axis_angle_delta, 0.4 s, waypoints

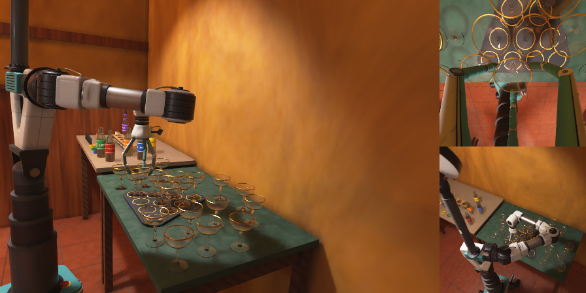R 378 -162 153, -1 0 -100, -73 -68 1, 80, tips 0 -46 199, 41 24 199, -40 24 199. Base. Camera -309 -1207 534, 74 65 -20, 67 -74 7

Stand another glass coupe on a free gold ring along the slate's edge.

position: 0.0 0.0 -1.3; rotation: 0.98 0.16 0.14 0.2; gripper: 6.6; thumb: 0.0 1.1 -0.1; index: -1.4 -0.9 -0.2; middle: 1.3 -1.0 -0.2
base: 0.0 0.0 0.0
